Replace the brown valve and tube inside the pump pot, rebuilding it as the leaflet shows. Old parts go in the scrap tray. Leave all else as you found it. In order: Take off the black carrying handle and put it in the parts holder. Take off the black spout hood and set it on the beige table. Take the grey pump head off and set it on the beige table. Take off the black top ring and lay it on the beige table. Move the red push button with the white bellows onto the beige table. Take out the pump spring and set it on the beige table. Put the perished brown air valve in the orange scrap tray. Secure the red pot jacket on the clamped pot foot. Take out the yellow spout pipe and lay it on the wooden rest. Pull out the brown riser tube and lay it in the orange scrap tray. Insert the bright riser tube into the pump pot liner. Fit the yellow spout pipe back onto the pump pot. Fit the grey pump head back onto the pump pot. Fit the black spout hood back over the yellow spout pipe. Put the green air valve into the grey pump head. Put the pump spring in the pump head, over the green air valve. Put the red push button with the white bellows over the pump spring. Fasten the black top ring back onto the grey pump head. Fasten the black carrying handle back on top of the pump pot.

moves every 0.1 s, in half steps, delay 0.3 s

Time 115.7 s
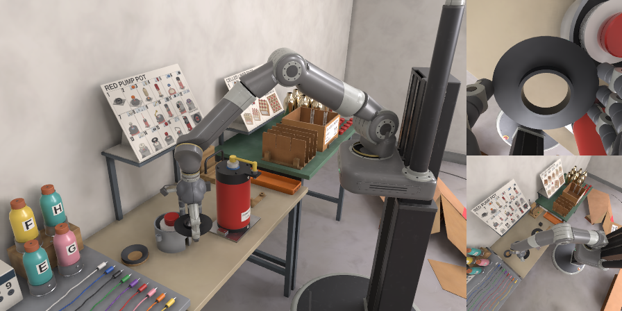C525 R464696526499600501479499598130t500425676i530572679m500578678r470572679e538562539

R519586484
R508568494
R502548499
R502534501
R502526501t500509501m500491501
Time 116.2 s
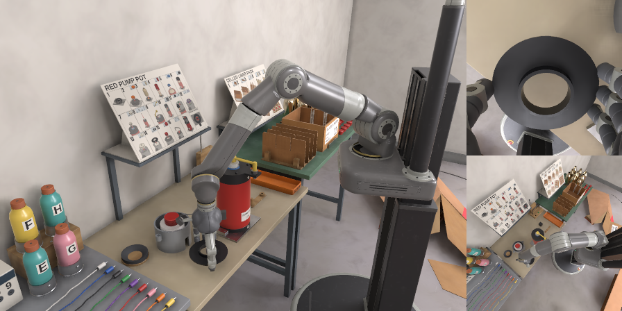C525 R474718517500600502479498598130t500425676i530572679m500578678r470572679e534573532

R500514500t500503500i500499500m500497500r500499500
Rt500499500i500501500m500501500r500501500
Rt500498500i500503500m500502500r500503500
Rt500497500i500504500m500503500r500504500
Rt500496500i500505500m500504500r500504500
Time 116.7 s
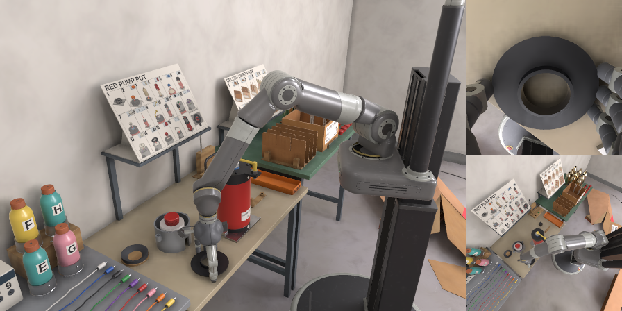C525 R475725517499600501479499598131t500423676i530572679m500578678r470573679e532577531

Rt500495501i500506500r500505500
Rt500496500m500500501r500504499
Rr500503500
Ri500501499
Rm500499500r500501500
hold
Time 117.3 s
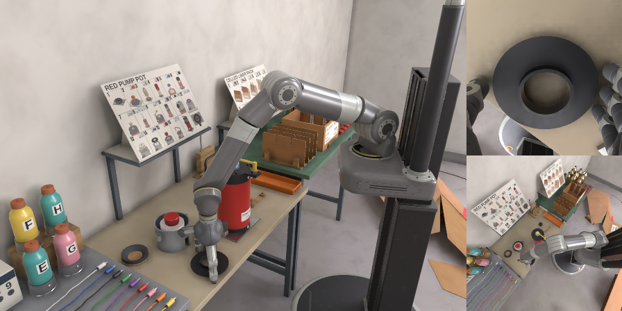C525 R475725517499600501479499598142t500417676i530581678m500582678r470581679e532577531

Ri500501500
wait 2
R499488502
R499476502
R500458500
R500446500e513464512
R500452500
R500470500
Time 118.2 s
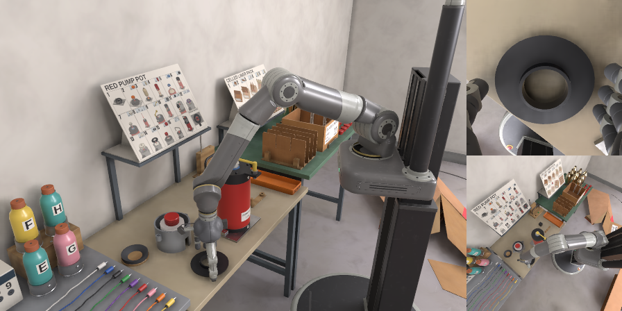C525 R475720517499600501479499598142t500416676i530582678m500581678r470581678e534573532

R500488500501500498500
R500496500
hold
hold
Ri500502499m500501500r500503499
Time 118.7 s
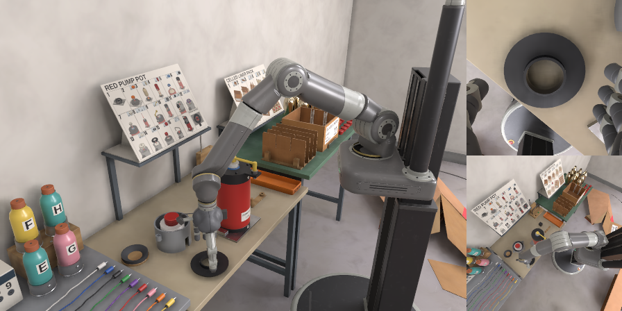C525 R475713517500600501479499598142t500416676i530582678m500581678r470581678e536568533

Rt500497500i500514496m500503500r500514496
Rt500494500i500527490m500506500r500527490
Rt500492500i500529487m500507500r500529487
Rt500494500i500528484m500505500r500528484
Rr500518488
Ri500509493m500501500r500510492
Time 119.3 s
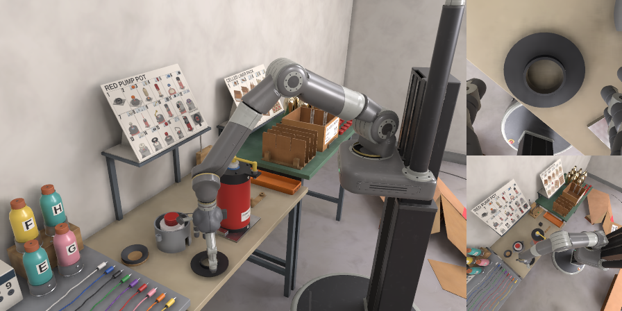C525 R474713517500600501479499598152t500410676i530606669m500588678r470606670e536568533

hold
Ri500502498r500503497
R500494500
R500482500i500503497
R499464502t500508500i500502498m500491500r500503497
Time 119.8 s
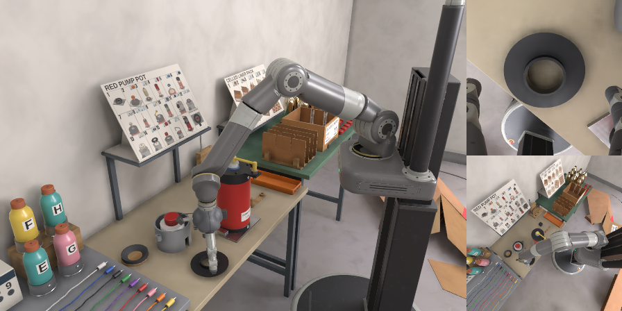C525 R474713517500600501479499598152t500407676i530622659m500591678r470621660e536568533

R499446504500498500500t500512500m500487500
R492438508500492500500t500511500m500488500
R481440517500486500500t500509499i500503497m500489499r500503497
R470450527501478498500t500507500m500488500
R461462537501468498500t500507500m500488500
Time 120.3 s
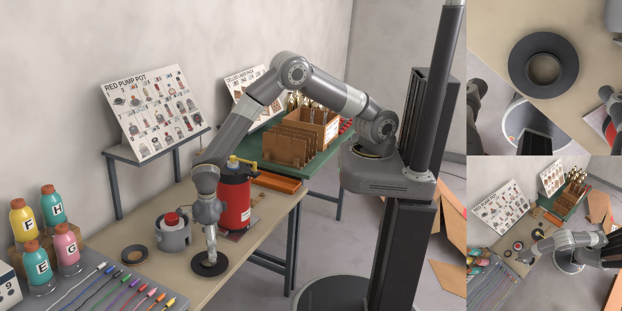C525 R474702518499600501476499597137t500418676i530621660m500578678r470621660e540561535

R455476543500464500500t500507499m500488500
R452484547500462500500t500507499m500488500
R450486546500462500500t500508499m500488500
R450486546500460500500t500508500m500488500
R452486547502460501500t500509500m500490500
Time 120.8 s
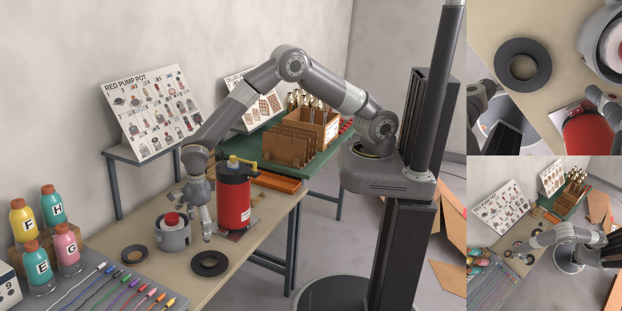C525 R463692528499600501449498586108t500429676i530621660m500560678r470621660e538560545

R450488546501462502500t500510500m500495500
R450488546499462502500t500510500m500497500
R450488546500462500500t500510500m500498500
R452494545500464500500t500510500
R454512539499470502500t500499500m500497500
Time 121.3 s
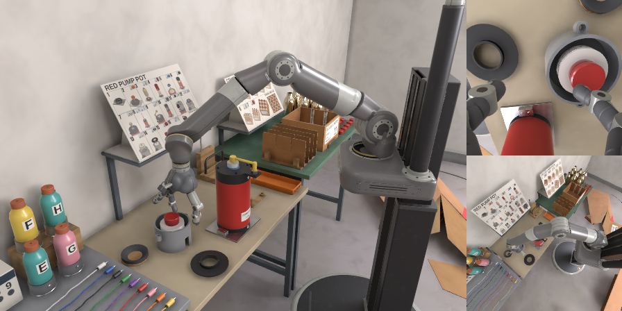C525 R449688541498600501420498560083t500441676i530621660m500547678r470621660e533567554

R465524530501478502500t500503500i500502498m500491499r500502498
R481526517t500501500i500504496m500499500r500504496
R492518506500498500500t500508499i500503498m500493499r500502498
R495508503t500504500m500504501r500505496
Rt500503500i500504496
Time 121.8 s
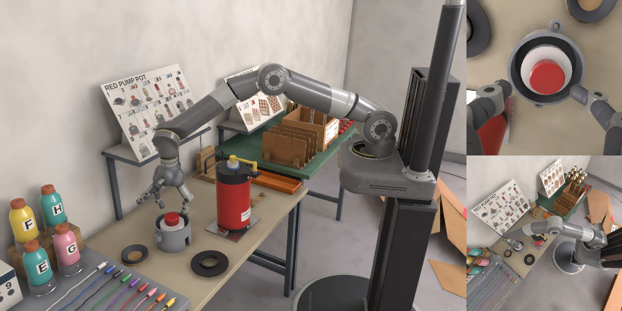C525 R439692550498600501408497539070t500448676i530620661m500541678r470620661e528577560

hold
Rr500504496
Rr500503497
hold
R502508501
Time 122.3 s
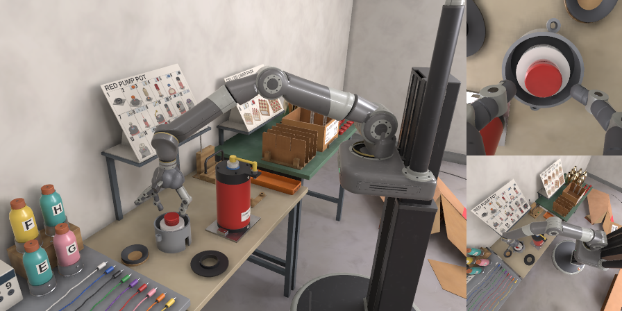C525 R438693551498600501408497539069t500452676i530624657m500545679r470622659e527579560

R502516501
R500524500
R500528500
R501526498
R500518500
R500508500
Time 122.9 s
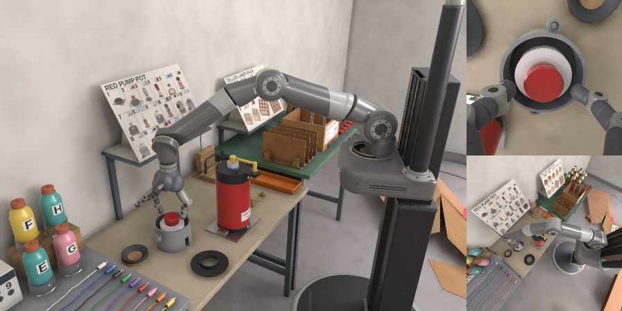C525 R438698551498600501408498539069t500452676i530625657m500545679r470622659e526581560

hold
hold
Rt500504500m500495499r500502498
Rt500512500m500488499
Rt500512500m500489500
Rt500504499i500499501m500495499
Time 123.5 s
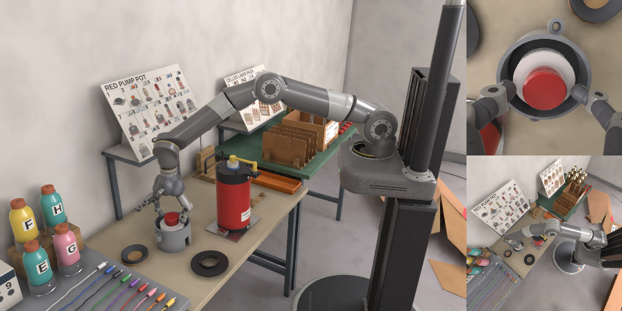C525 R438700550498600501408497539069t500452676i530625657m500545679r470622659e526583560

Rt500506498i500494505m500489497r500499500
Rt500511497i500493506m500480494r500496503
Rt500513497i500492506m500480495r500493505
Rt500515497i500492506m500479495r500495504
Ri500492506r500497502
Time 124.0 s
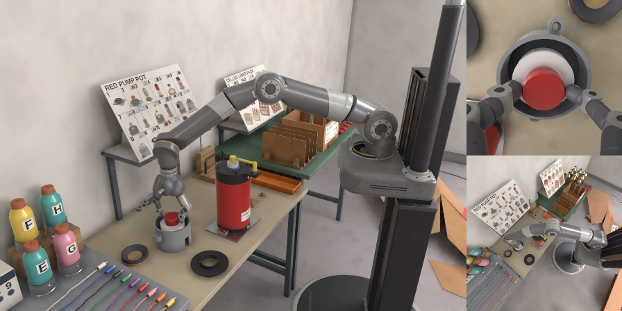C525 R438700550498600501408497539051t500461675i530621660m500535677r470618663e526583560

Ri500492505r500499500
Ri500492505r500499501
R500498500i500492505r500496503
R500490500i500492505r500494503
R500476500i500492504r500498501
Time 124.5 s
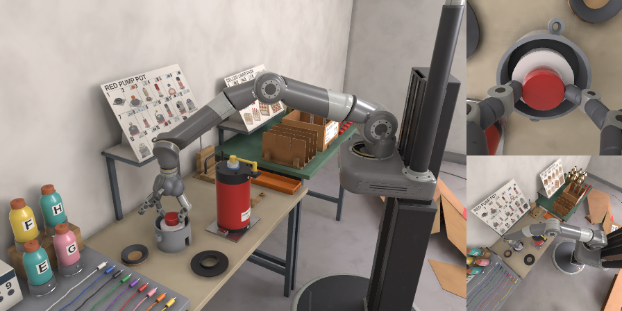C525 R438700550498600501408497539049t500462675i530609669m500534677r470608670e526583560

R499458502i500493504
R501446496i500494503r500497501
R506450472500500500500
R510464443
R514482419r500495502
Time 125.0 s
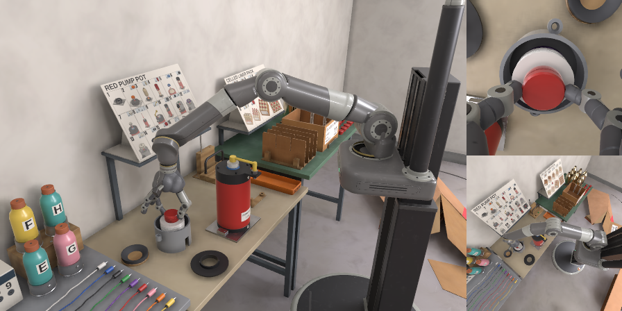C525 R438694551497600501408497539049t500462675i530598675m500534677r470606671e528578560

R517496407r500494502
R518502405e504502457
R516502405e503506459
R513512408
R510528413
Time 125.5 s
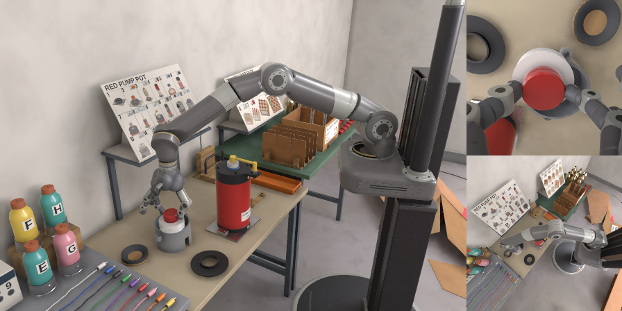C525 R441687531497600501408497539049t500462675i530595676m500534677r470596675e530574549

R502558440500502500500
R496580468
R495584488
R497574497
R500556500
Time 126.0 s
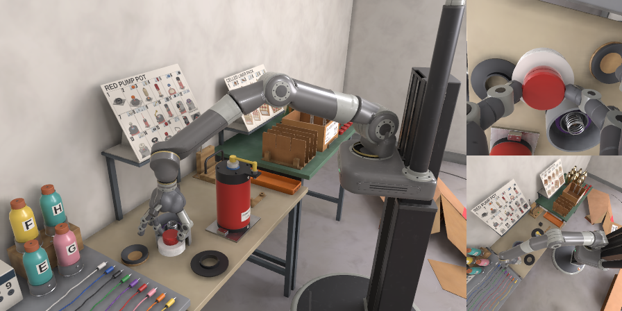C525 R443697510498600502408497540049t500462675i530595676m500534677r470595676e527585539

R501540502
R499528502
R499522502t500511498m500484496
R500512500t500504499m500494499
Rt500499500m500501500
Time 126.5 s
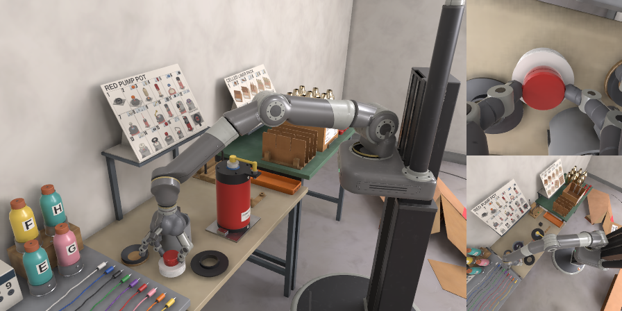C525 R443713509498600501408497540049t500462675i530595676m500534677r470595676e525595537

Rt500498500m500502500
Rt500497500m500503500
Rt500496500m500503500
Rt500494500i500514492m500506500r500513493
Rt500496500i500519489r500517491
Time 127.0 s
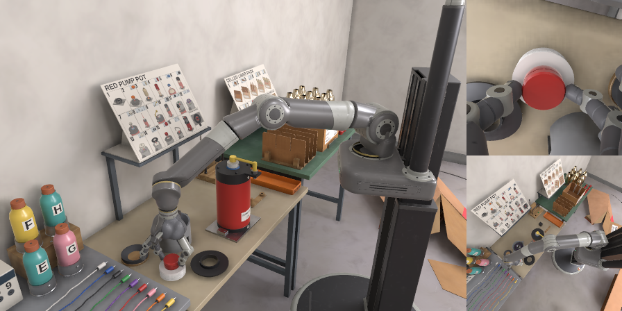C525 R443715509497600501408497540054t500460675i530595676m500537678r470595676e525596537

Ri500520488r500521488
Ri500516488
Ri500511491r500511491
Ri500507494r500508494
Ri500504497
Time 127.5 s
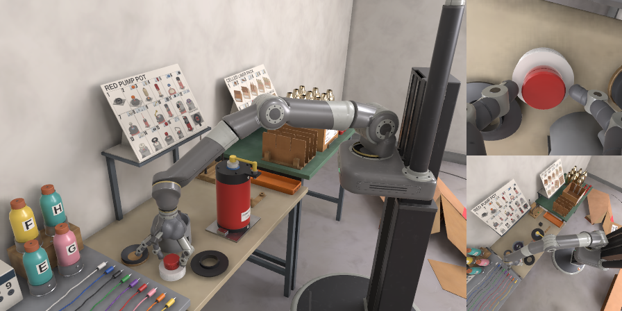C525 R443715509497600501408497540064t500455675i530617663m500543678r470617664e525596537

hold
Rr500501499
R500498500
R500490500
R499476502t500504500m500496500
R501452504m500495500
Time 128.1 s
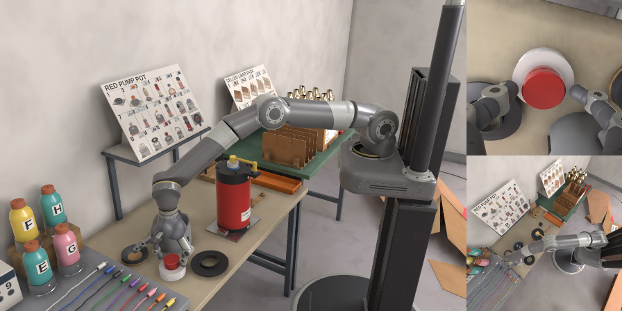C525 R443715509497600501408497540065t500455675i530624657m500543678r470624657e525596537

R499436510t500505500
R495434534t500504500m500495500
R493444562t500504500
R489466584t500502500m500497500r500499501
R489488592500498500500t500507499i500495504m500490498r500495504
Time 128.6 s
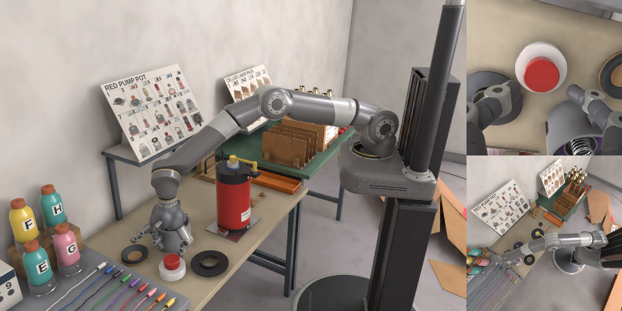C525 R443702513497600501408497540055t500459675i530624657m500538678r470625657e527586540

R488500596t500501500i500500499m500497500r500500501
R488500594t500507499i500497503m500490498r500497503
R490502589t500499501i500503497m500505501r500503498
R491502576m500505501
R493500554502500501500
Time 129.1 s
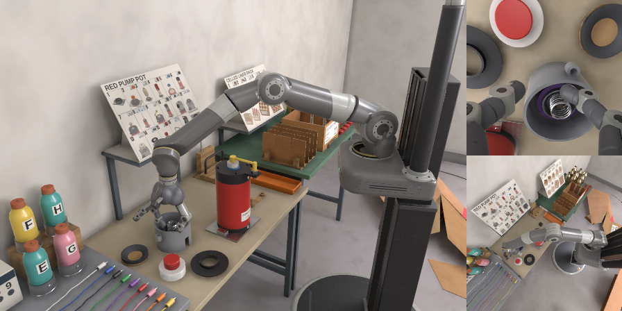C525 R440698538497600501408497539042t500464675i530623658m500530677r470623659e527580553

R497500532i500503497
Ri500503497
R499500504i500503497
hold
Ri500506495
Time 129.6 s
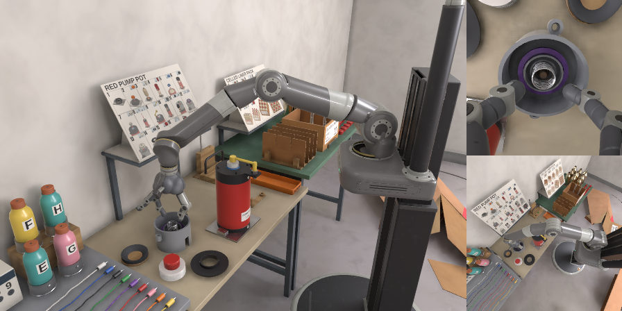C525 R438698551497600502408496539048t500463676i530620662m500534678r470624657e526581560

R502502499
R501510498i500505496
R500522500i500503497e495514509
R500532500e493520509
R500536500
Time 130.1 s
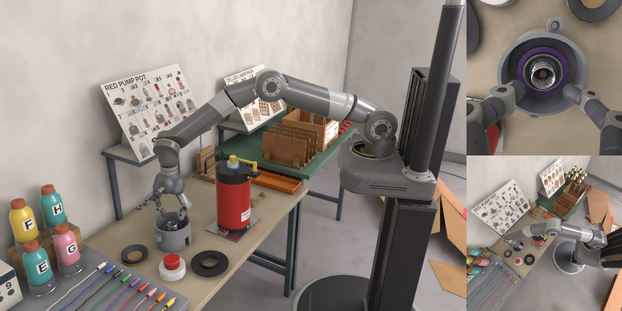C525 R438699551497600502408496539048t500463676i530623658m500534678r470624657e526581560

R501532498
R500524500
R499512502
hold
R500500500
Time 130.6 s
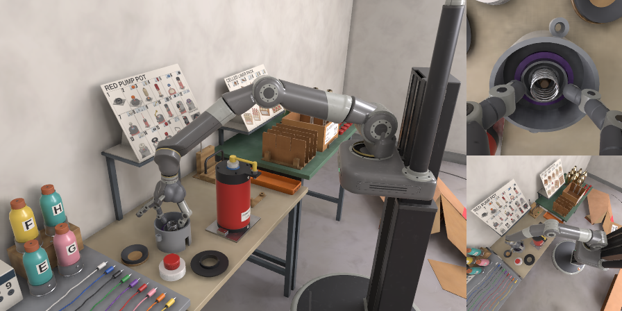C525 R438708550497600502408496539048t500463676i530625657m500534678r470624657e524587560

Rt500504500m500496500
Rt500505500m500495500
Rt500505500
Rt500505500m500495500
Rt500505500m500495500
Rt500503499i500499501m500496499
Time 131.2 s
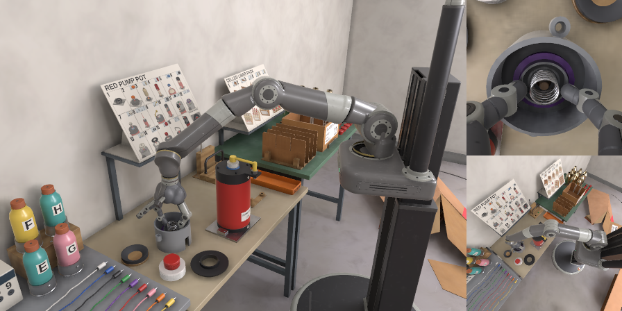C525 R438708551497600502408496539040t500467676i530625657m500530678r470624657e524587560

Rt500505499i500494505m500492498r500497503
Rt500506498i500493506m500490497r500492507
Ri500492506r500491507
Rt500507498i500492506m500490497r500491507
Ri500492506r500492506
Ri500492505r500492505
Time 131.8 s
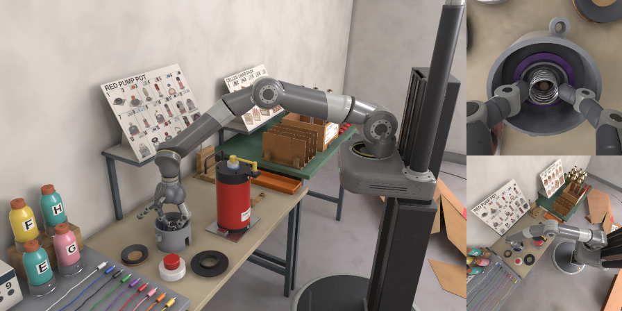C525 R438708551497600502408496539033t500470676i530619661m500527678r470620662e524587560

Ri500492505r500492505
R500496500i500492505r500494504
R500488500i500492505r500493504
R500476500i500492505r500495503
R500460500
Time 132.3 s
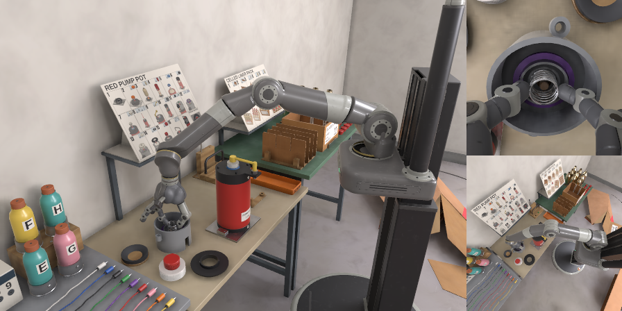C525 R438708551497600502408496539033t500470676i530607670m500527678r470606671e524587560

R500448500i500496502r500498501
R502456499
R507470498
R517466492
R531456486i500499500r500499500
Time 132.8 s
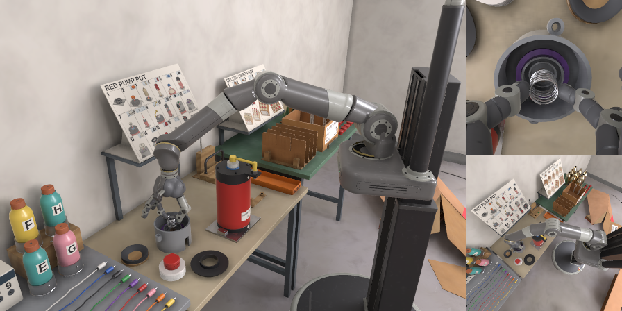C525 R438698550496600502408496539033t500470676i530597676m500527678r470601674e527580560

R560464479
R584486476i500498500r500498501
R594508476r500497501
R596524477
R596530477
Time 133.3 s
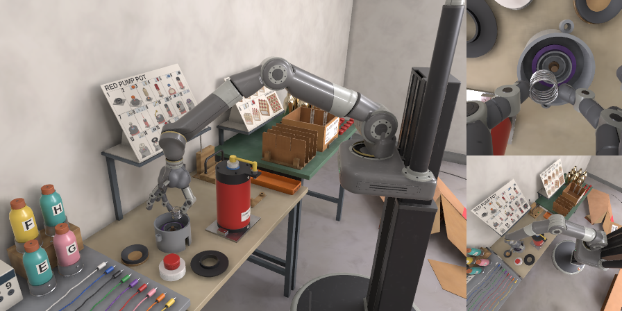C525 R449690547496600502408496539033t500471676i530596676m500527678r470599675e534565559

R595530479r500498501
R593530478499502498500
R593532478
R589540479
R580550481
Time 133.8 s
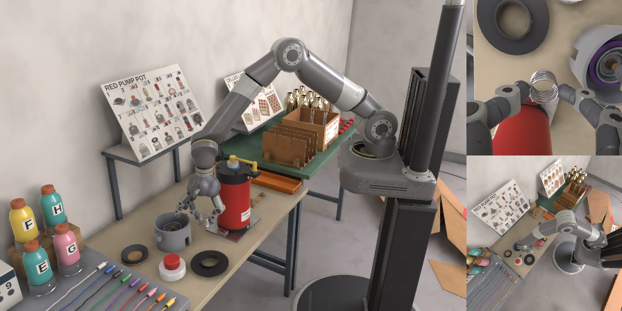C525 R475697540496600502408496539033t500470676i530594676m500527678r470595676e542553555

R560564487
R535570493
R516560496
R505544497
R500532500
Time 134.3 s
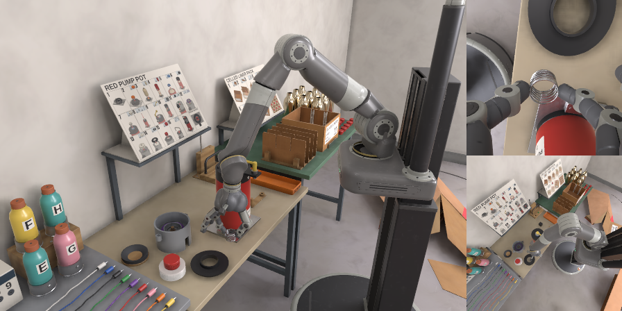C525 R495711535497600501408496540033t500470676i530594676m500527678r470594677e541556549

R499524502t500505499m500493498
R498512499t500502500m500498500
Rt500499500m500501500
Rt500498500m500502500
Rt500496500m500503500
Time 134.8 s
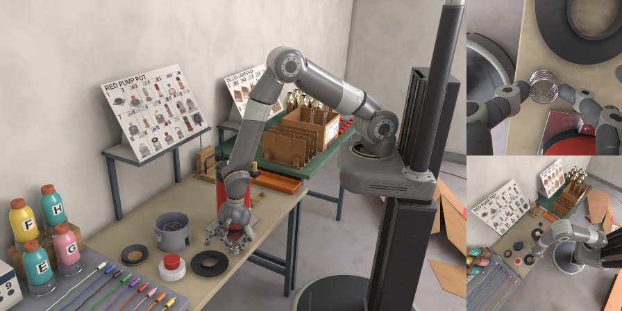C525 R496721534497600501408497540033t500470676i530594676m500527678r470594677e537562547

Rt500496500m500504500
Rt500495500i500514493m500505500r500515492
Ri500520489r500520488
Rr500520487
Ri500514490r500515489
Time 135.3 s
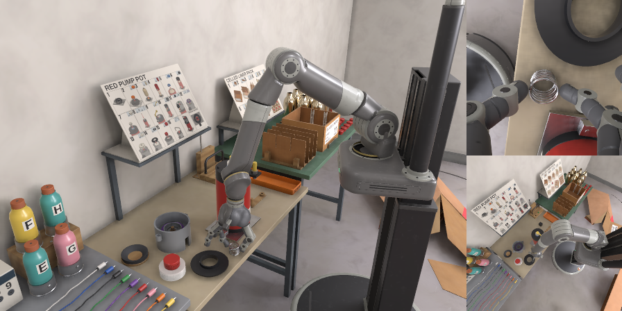C525 R496721534497600501408497540042t500466676i530595676m500531678r470595677e537562547

Ri500511492r500510493
Ri500509493r500507495
Ri500506495r500504497
Rr500502498
hold
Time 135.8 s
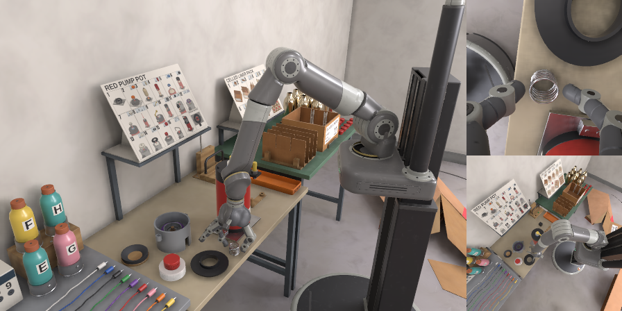C525 R496721534497600501408497540048t500463676i530620660m500534678r470621660e537562547

R499498502r500501499
R499488502
R500474500t500504500m500496500
R498450501t500512500m500488500e523464515
R489428503t500512500m500488500e531452521
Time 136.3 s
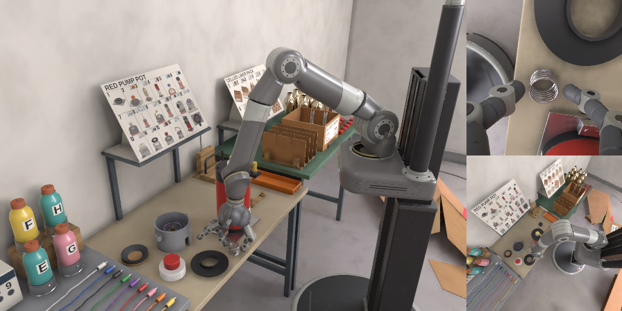C525 R496720534497600501408497540048t500463676i530624657m500534678r470624657e537561547

R464424509502500501500t500512500m500488500e528460526
R440430514t500502499m500497499
R420448519500500500500t500505499i500496504m500493498r500496504
R409464522t500502500i500501500m500500501r500501500
R404472523500500500500t500503499i500499501m500496499r500499501
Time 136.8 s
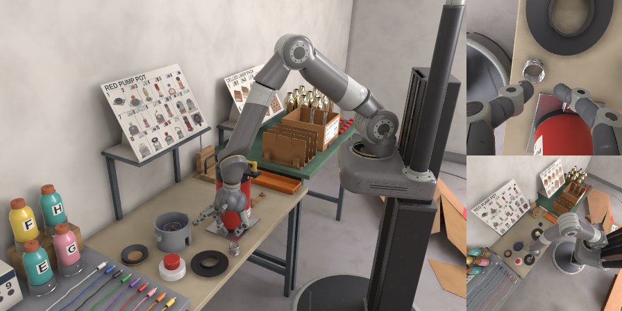C525 R489703536496600502408495540021t500476676i530624657m500520678r470625657e544552553

R404472523501500502500t500505499i500496503m500493498r500497503
R406472524t500500501i500501499m500499500r500501499
R404474523t500502500i500503498m500498500r500501499
R404478523499500504500t500501501i500506494m500503502r500503497
R406488524t500502500i500503497m500499500r500501499
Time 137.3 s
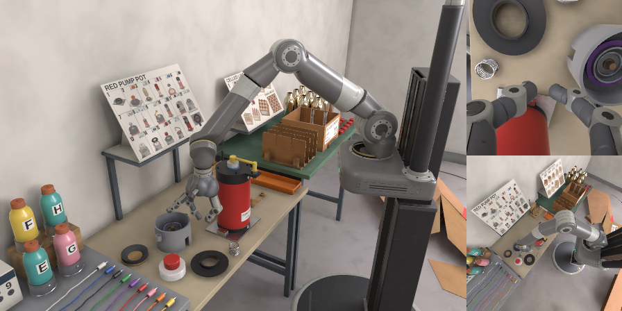C525 R463694543496600502408495539011t500480675i530618662m500514676r470622660e538559558

R421514524501498502500i500503498m500502501r500501499
R438540522r500501499
R463542515
R483530508
R495514503
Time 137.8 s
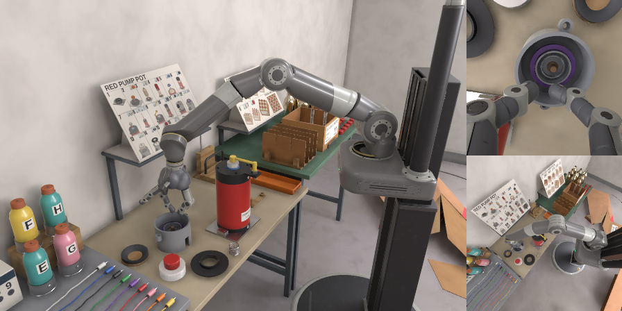C525 R440695550495600503408494539012t500481676i530625657m500517678r470624657e528576560

Ri500502498
hold
hold
R502508501
R500518500
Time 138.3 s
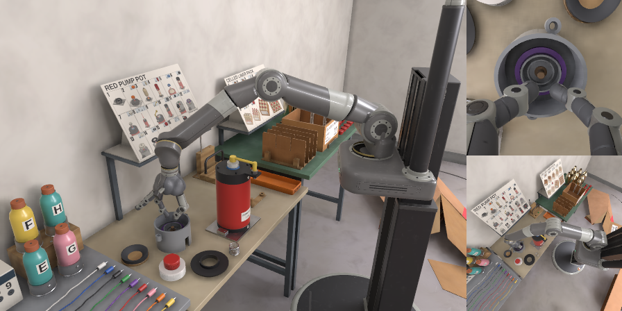C525 R438699551494600503408494539013t500481676i530623659m500517678r470625657e527580560

R500530500
R500540500
R500538500
R500532500
R500524500
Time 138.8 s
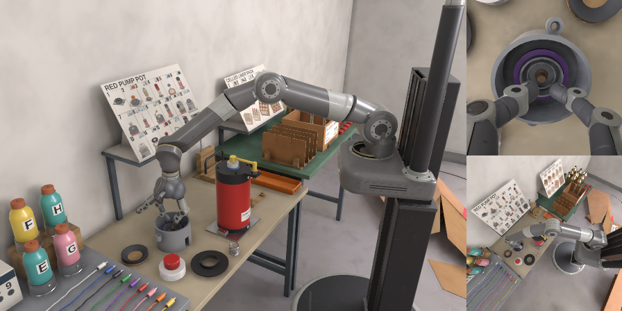C525 R438705551494600503408494539013t500481676i530623659m500517678r470625657e525584560

R502518501
R500510500
Rt500499501
hold
Rt500502501i500502498m500496500
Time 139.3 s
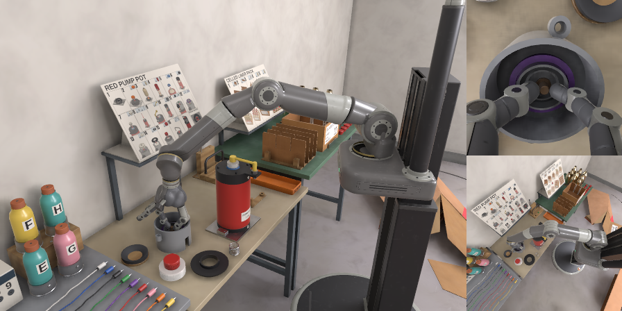C525 R438711551494600503408493539012t500482675i530623659m500517678r470625657e524588560

Rt500501500i500501499m500497499r500498502
Ri500499501r500495504
Ri500499501r500494505
Ri500499501r500494505
Ri500499501r500496503
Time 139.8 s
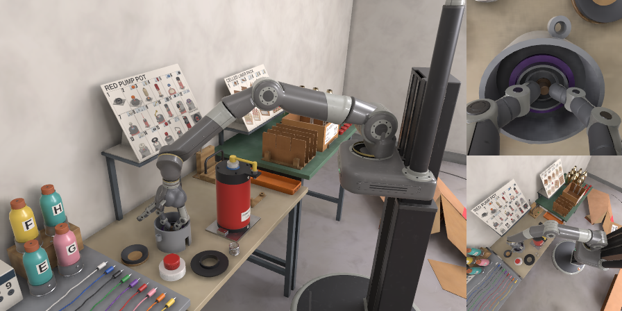C525 R438711551494600503408493539010t500483676i530622660m500516678r470623659e524588560

Rr500497502
R500500500
R500492500
R500478500
R500458500
R502448501
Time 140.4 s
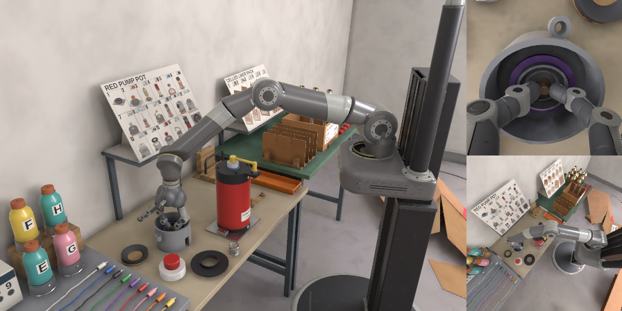C525 R438711551494600503408494539010t500483675i530620661m500516678r470616664e524588560

R502454501
R504466499
R510462494
R518450488
R530430481e529438502
